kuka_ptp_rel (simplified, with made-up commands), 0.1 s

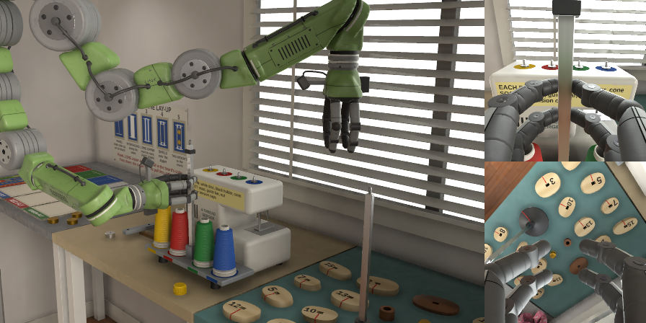R joints 45 33 60 26 105 165 11, 464 -587 391, 0 0 -100, 66 75 0, 30, tips 19 -23 147, 18 23 146, -18 23 146, -18 -23 146. L joints -80 -6 31 55 59 96 -18, 398 -181 233, 100 -1 0, -1 -100 0, 7, tips 18 11 145, 18 -12 146, -18 -12 146, -18 11 145. Torso joints 841. Base. Camera -457 -1275 606, 67 71 -22, 73 -69 1

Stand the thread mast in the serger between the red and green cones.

R: GRIP(29.7)
L: PTP_REL {A1 0.00, A2 0.28, A3 -0.32, A4 -0.36, A5 -0.08, A6 0.01, A7 0.40}
L: GRIP(0.0)
